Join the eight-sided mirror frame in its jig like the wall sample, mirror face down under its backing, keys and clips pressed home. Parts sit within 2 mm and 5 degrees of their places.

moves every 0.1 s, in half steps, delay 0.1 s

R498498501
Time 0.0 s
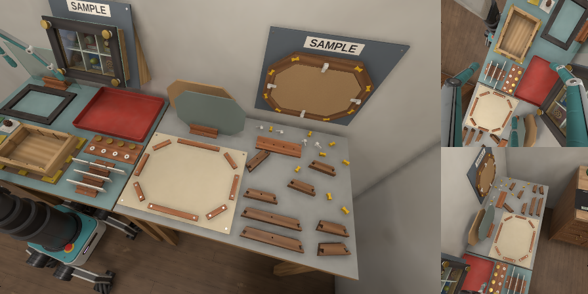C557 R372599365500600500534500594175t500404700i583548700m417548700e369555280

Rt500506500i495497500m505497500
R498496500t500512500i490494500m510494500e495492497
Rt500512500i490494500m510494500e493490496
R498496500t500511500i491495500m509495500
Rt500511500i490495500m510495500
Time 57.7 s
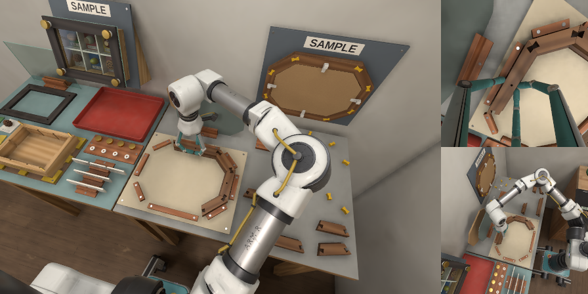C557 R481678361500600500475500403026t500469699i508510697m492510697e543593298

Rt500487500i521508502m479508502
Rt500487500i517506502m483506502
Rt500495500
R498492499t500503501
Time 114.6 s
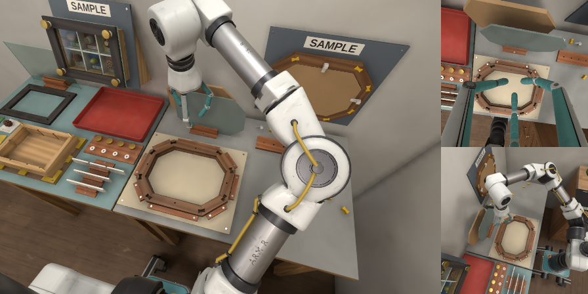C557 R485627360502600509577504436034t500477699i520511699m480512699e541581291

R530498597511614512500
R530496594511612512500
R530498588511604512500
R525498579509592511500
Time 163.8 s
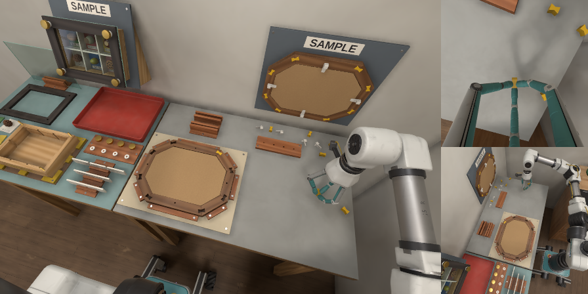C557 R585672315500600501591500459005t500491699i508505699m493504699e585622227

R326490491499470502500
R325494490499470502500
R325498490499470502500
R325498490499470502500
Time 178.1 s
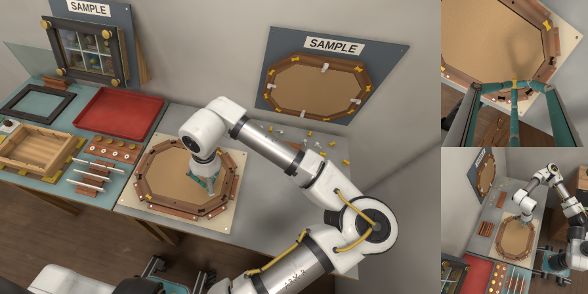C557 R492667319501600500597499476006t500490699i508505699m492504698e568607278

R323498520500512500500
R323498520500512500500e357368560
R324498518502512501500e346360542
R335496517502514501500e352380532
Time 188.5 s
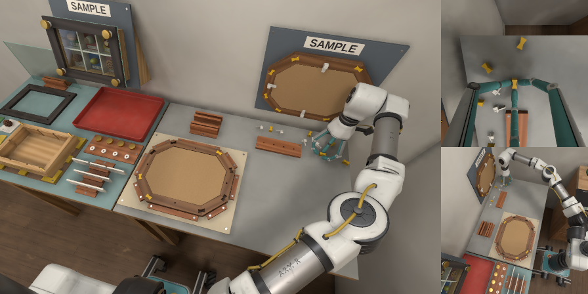C557 R605682360500600501430500429017t500486700i513508700m487507700e571612275

Rt500506500i495497500m504498500
Rt500506500i495497500m504498500
R497496497498500499500t500502499i498498499m501499499
Rt500506497i492495496m507496497
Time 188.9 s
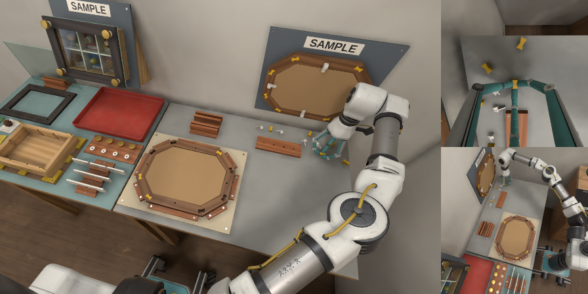C557 R605682360500600501430500429008t500491700i509506701m490506700e571612275

R497498497t500510495i487491493m512492494
Rt500513495i484490493m515491494
hold
Rt500511496
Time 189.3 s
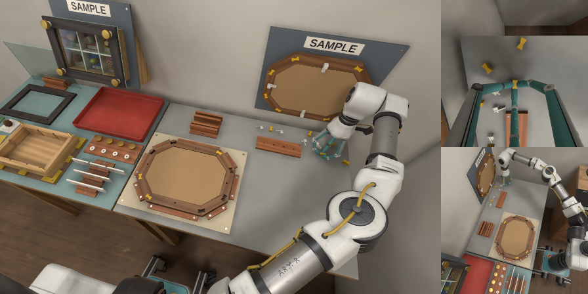C557 R606682360500600500430500429006t500492699i508506699m491505699e570612276

R494494498
R483482496500498500500m514492494
R464466496500494500500
R431444494500488500500
R397430494500480500500
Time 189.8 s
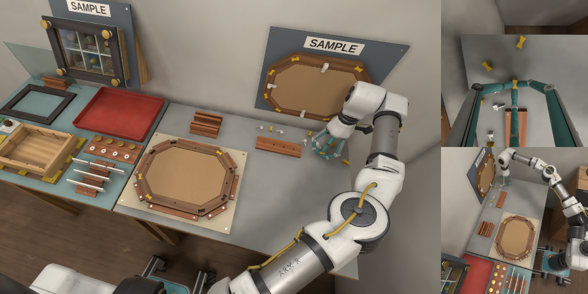C557 R604680360500600500430500428006t500492699i508506699m492505699e571611275

R363440491500474500500
R340458490500468500500
R328480490499466502500
R323490488499464502500
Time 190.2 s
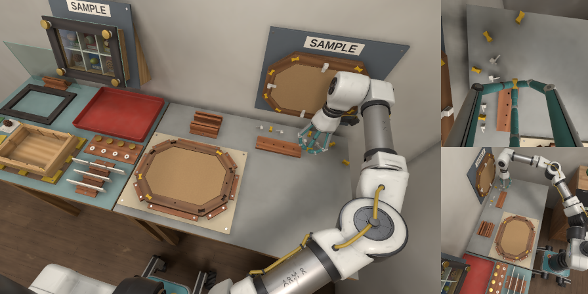C557 R585671359501600500440501420006t500492699i508506699m492505699e572605270

R320494489499464502500i486489493
R320494489500464503500e485482514
R320496489500464503500
R322498490499466502500
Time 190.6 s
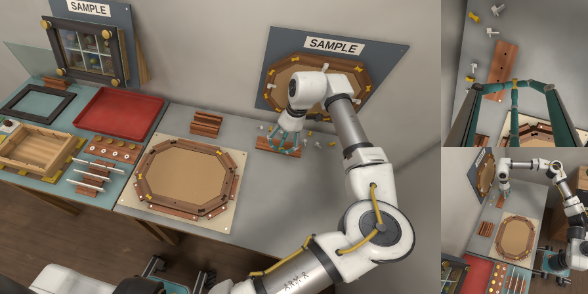C557 R557670358501600500457500410006t500492699i508505699m492505699e571602269

R320498489499464502500
R321496492500464500500
R320498489502464501500e456482555
R320498489500464503500e448480561
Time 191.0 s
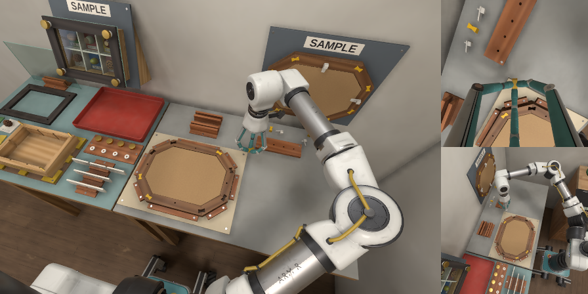C557 R529670357501600500475500403006t500492699i508505699m492505699e566599275

R320498489499466502500e440482567
R322496490499466502500e432482571
R320500489499464502500e421482574
R321500492500464503500e416486573
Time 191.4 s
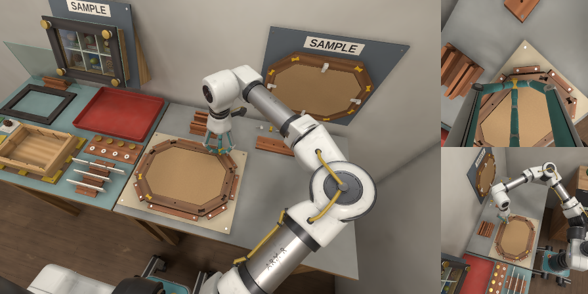C557 R501670356501600500494500400006t500492699i508505699m492505699e556595286

R320498489502464501500
R320498489502464501500
R322498490500464500500
R325498490500466500500
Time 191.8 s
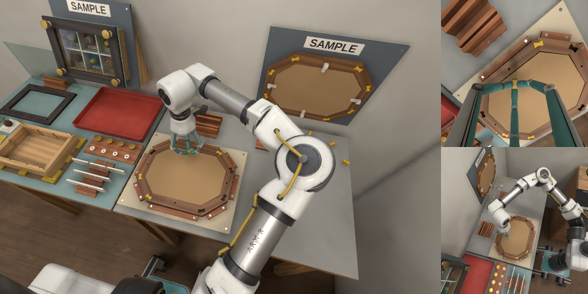C557 R473670355500600500514500401006t500492699i508505699m492505699e541592298

R336498489500468500500e387498559
R353498490500472503500e397500546
R386498492500478503500
R419498494502484501500
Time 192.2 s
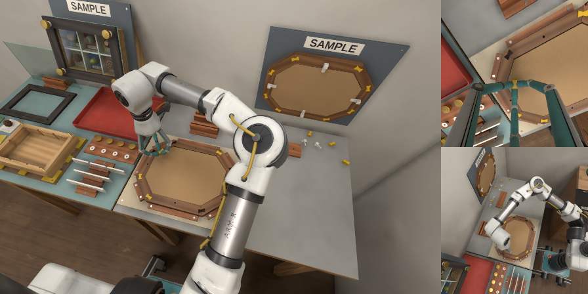C557 R447670354501600500532499405006t500492699i508505699m492505699e522591308

R453498497
hold
hold
hold
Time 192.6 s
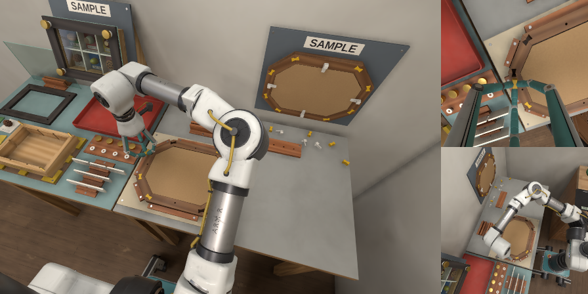C557 R436670353500600500538500408006t500492699i508505699m492505699e515590311

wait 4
R500500500
hold
hold
R508506515
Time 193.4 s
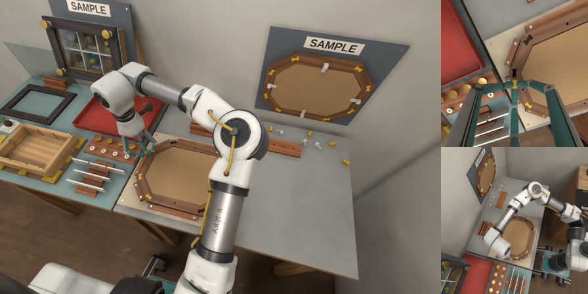C557 R436670353500600500538500408006t500492699i508505699m492505699e515591311

R518514528
R518518528
R511516518
R503510505
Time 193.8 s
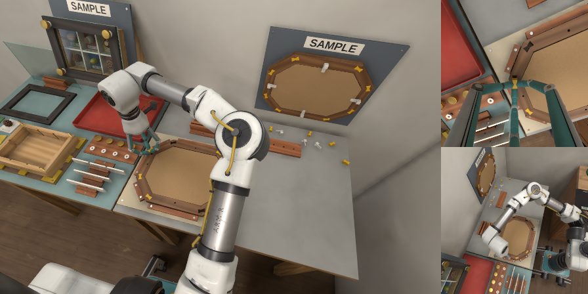C557 R439673357500600500538500408006t500492699i508505699m492505699e516592312

R498506499
R498506499
R498508499
R498508499
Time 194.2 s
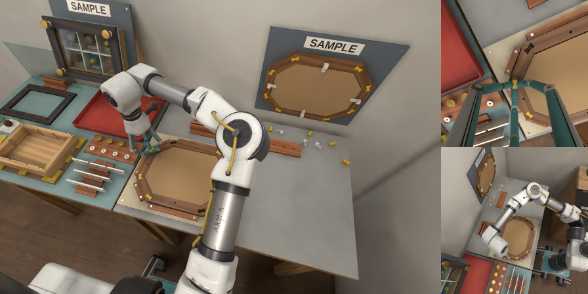C557 R439674357500600500538500408006t500492699i508505699m492505699e516593312

R497510497
hold
hold
hold
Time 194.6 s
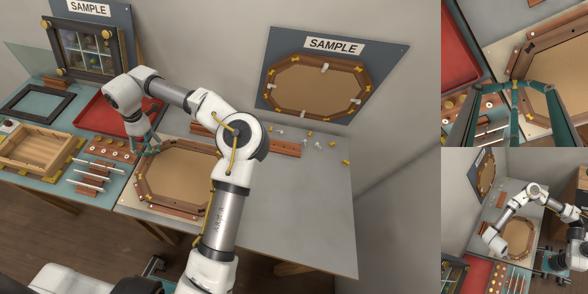C557 R439676357500600500538500408006t500492699i508505699m492505699e516594312

Rt500508497i489492495m511495495
Rt500503499i496497499m504498499
Rt500499500i501500500m499500500
Rt500499500i501501500m499501500
Rt500498500i502501500m498501500
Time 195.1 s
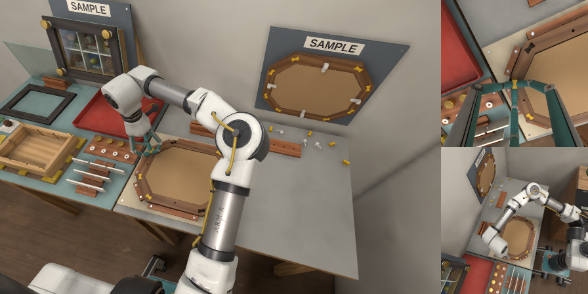C557 R439676357500600500538500408007t500491699i509505699m491505699e516594312

Rt500498500i502501500m498501500
Rt500493500i505503500m495503500
Rt500492500i507504500m493504500
Rt500492501i507504501m493504501
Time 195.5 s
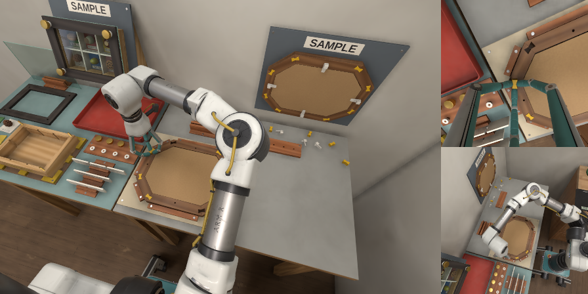C557 R439676357500600500538500408012t500488699i511507699m489506699e516594312

Rt500494501i505503501m495503501
R498498499t500499500i504502501m496503501
R501486498500502500500t500502500
R507472498i503501501
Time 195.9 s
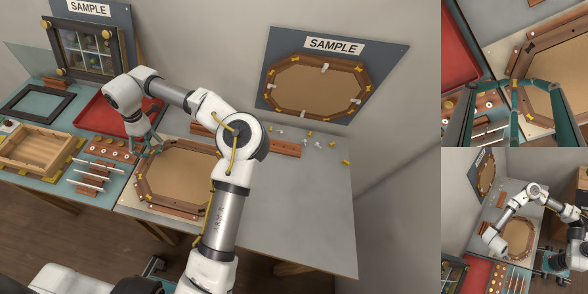C557 R439676357500600500538500408026t500480700i516510699m484509699e516594312

R528462498500508500500i500499501m501500501
R558462497500514500500i497498500m503498500
R598474497503524500500m504497500
R630486495503532500500e602490448
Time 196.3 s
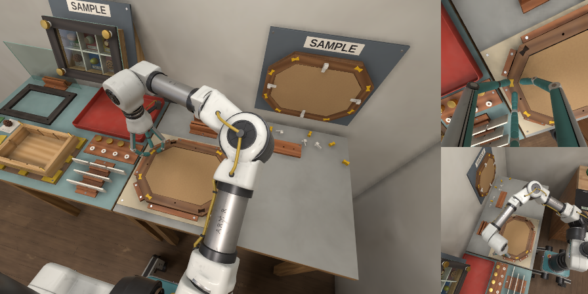C557 R443671357500600500535500406026t500483700i517510700m482511700e519592310

R656494493503540500500
R667496492503542500500
R672498492503544500500
R675500492501544498500
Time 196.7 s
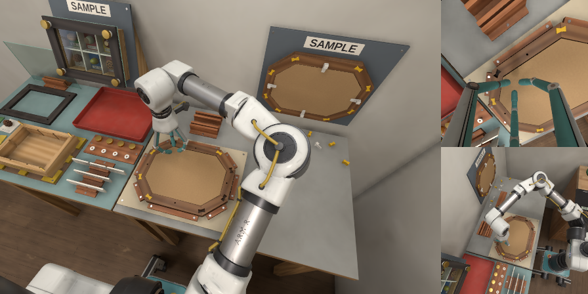C557 R466670357500600502516502401022t500483700i516509700m485508700e537591301

R675498492501544498500e604516415
R675498492501544498500e593518416
R675498492503542500500e587522414
R675498492503542500500e578522414
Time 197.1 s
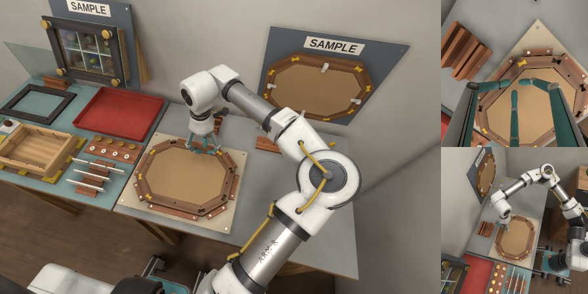C557 R494670356500600503492503400022t500483700i516509700m485508700e554593287

R675496492504544498500
R675496492504544498500
R675498492503544500500
R675498492503544500500
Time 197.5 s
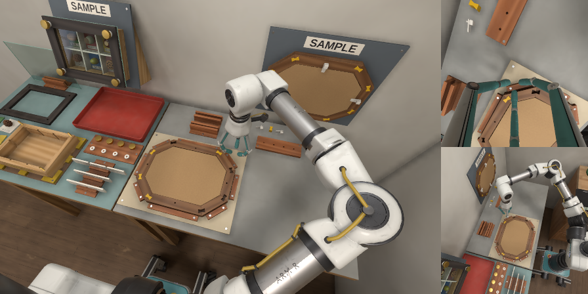C557 R523670355501600505469505405022t500483700i516509700m485508700e566597273

R675498492504544501500e541530440
R675498492504544501500e534526445
R675498492504544501500
R675498492504544501500
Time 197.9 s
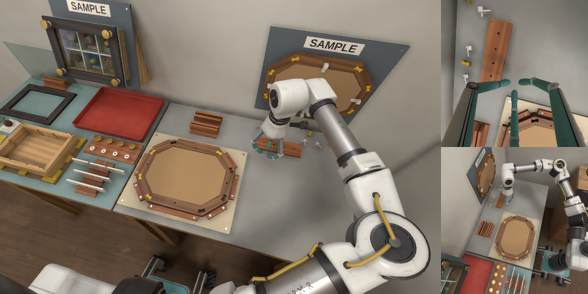C557 R551670354501600507447506416022t500483700i516509700m485508700e573601262

R675498492504542501500
R675498492504542501500
R675498492503544500500e504516501
R675496492504544501500
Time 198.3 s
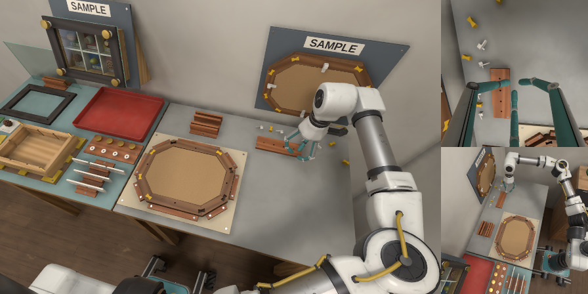C557 R579670353501600509428507431022t500483700i516509700m485508700e577606257

R672496492504544501500
R668500491504542501500
R651512492503538500500
R624526493503532500500
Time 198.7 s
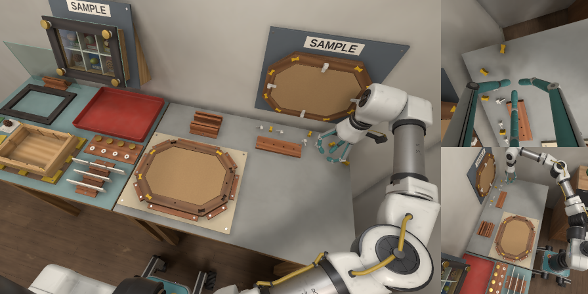C557 R608670352501599510414506450022t500483700i516509700m485508700e577608260

R586534495504522498500
R552534494503514497500
R524522497
hold
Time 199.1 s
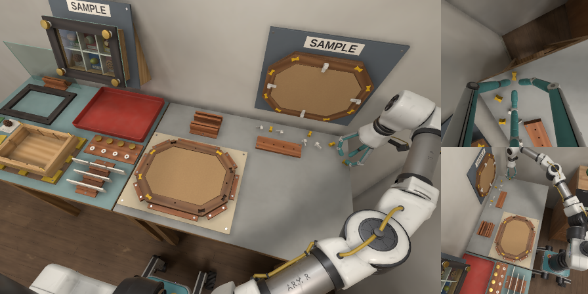C557 R625675351502599511407506463022t500483700i516509700m485508700e575612267

hold
R497498497
hold
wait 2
R494508495500504500500
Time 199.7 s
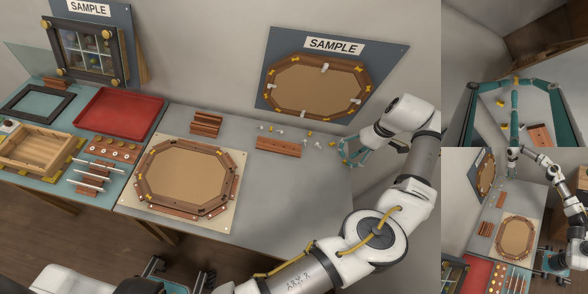C557 R626677351503599511407507464022t500483700i516509700m485508700e575613267

R494518492502506501500
R495526493502506501500
R497526495
R495518496500502500500
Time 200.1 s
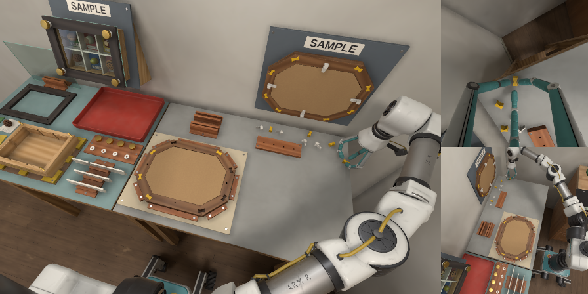C557 R626679351503599512406507466022t500483700i516509700m485508700e576614266

hold
hold
hold
hold
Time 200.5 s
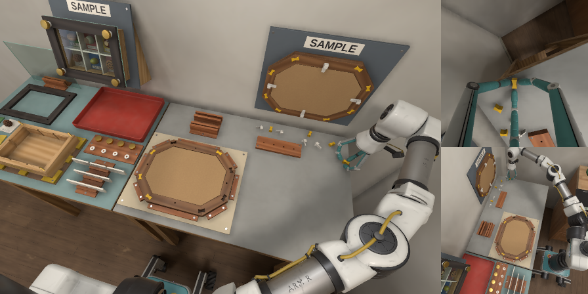C557 R626682351503599512406507467022t500483700i516509700m485508700e576615265

R497496497t500506500i495497500m505497500
hold
Rt500506500i495497500m505497500
Rt500506500i495497500m505497500
Rt500506500i495497500m505497500
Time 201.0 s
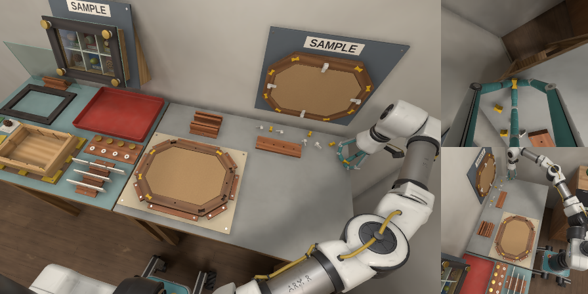C557 R626682351503599511406507467011t500489700i511506700m490506700e576615265

Rt500502499i498499499m502499499
Rt500505498i493496497m507496497
Rt500510495i488493494m512493494
Rt500512495i484491493m515491493
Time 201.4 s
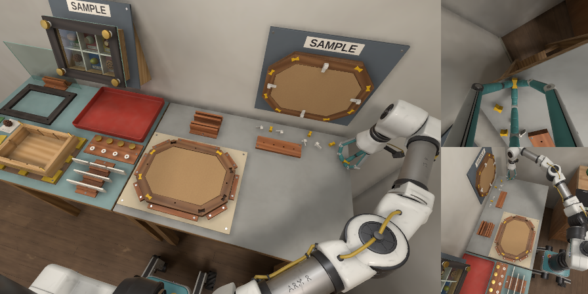C557 R626682351503599511406507467008t500490700i509505700m491505700e576615265

hold
hold
hold
R488490498i485490493
R477476499500498500500
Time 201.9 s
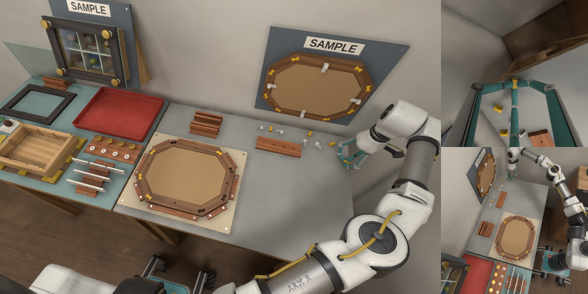C557 R626682351503599511406507467005t500492699i508505699m492505699e576615265

R452458501500494500500
R422436505500490500500
R389432507500484500500t500509497i488492495m512493495
R360444510498480499500t500507498i490493496m510494496
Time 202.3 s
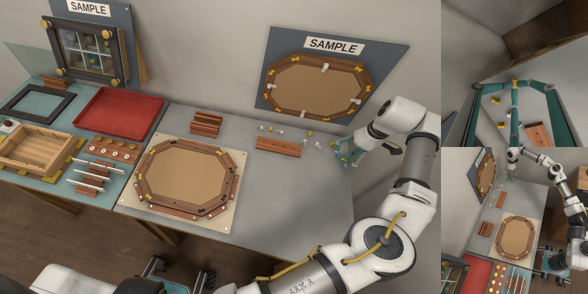C557 R621677351503599511407507465005t500492699i509505699m492505699e577612263

R343466511497478500500
R334482513497478500500e495474488
R331492513499476502500
R328494514499476502500
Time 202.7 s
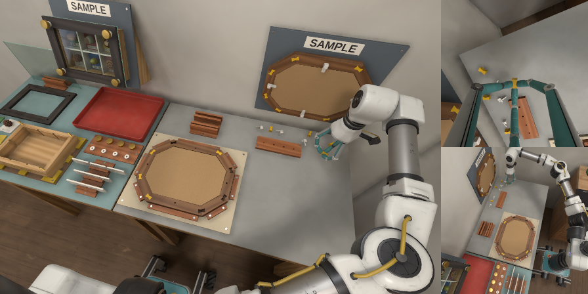C557 R598670354502599511411507455006t500491699i509505699m492504699e577608258

R326496512499476502500
R328498514499476502500
R328498514499476502500e481482531
R329496512499476502500
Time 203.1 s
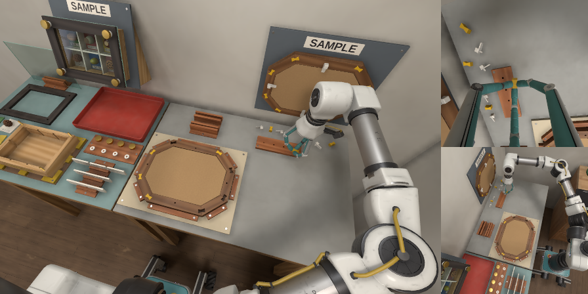C557 R571670357501599510418507443006t500491699i509505699m492504699e576604260

R329496512499476502500
R329496512499476502500
R329496512499476502500e462480560
R330498515499476502500e454476566
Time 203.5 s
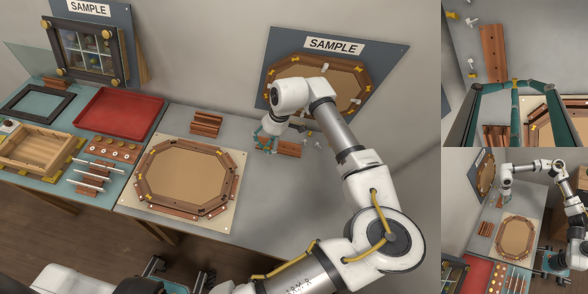C557 R544670359499600510426506433006t500491699i509505699m492504699e571600267

R330498515500476503500
R330498515502476501500
R329498512502478501500
R329498512500476500500
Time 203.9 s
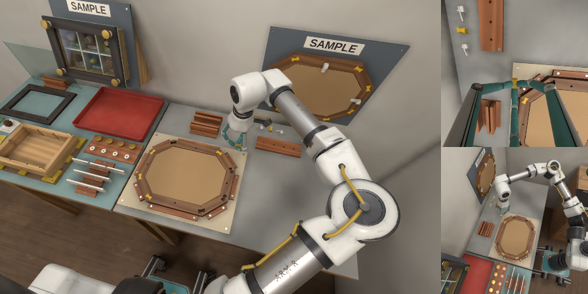C557 R517670362498600510435506424006t500491699i509505699m492504699e563596278

R329498512500476500500e423484578
R328498514499476502500e415484578
R330498515500476503500e410486575
R330498515500476503500
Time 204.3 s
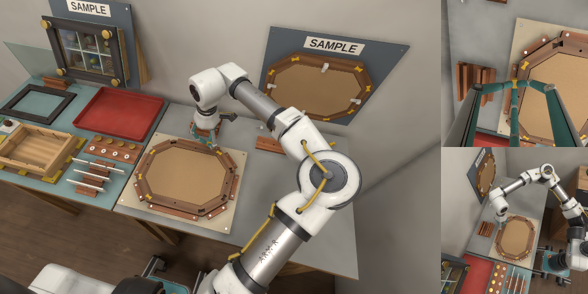C557 R490670364497600509446506416006t500491699i509505699m492504699e551593291

R336498513502478501500
R352498510502480501500
R377498508502484501500
R411498506502488501500
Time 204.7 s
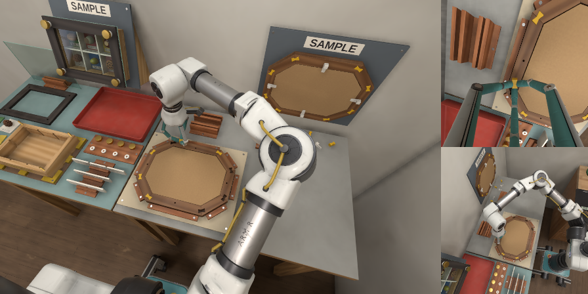C557 R464670367495600508457506410006t500491699i509505699m492504699e534591302

R443498502502492501500
R469498500
hold
hold
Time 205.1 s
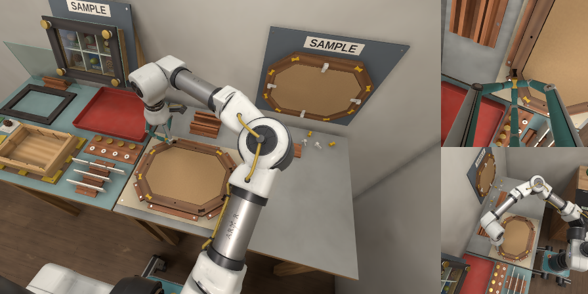C557 R453670368494599509462506408006t500491699i509505699m492504699e527591307

hold
hold
R519506503
R535514506
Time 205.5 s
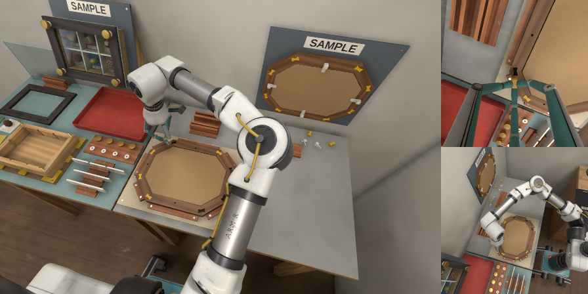C557 R452670368494599509462506408006t500491699i509505699m492504699e527591307

R536518507
R523516504
R507510501
R498506499
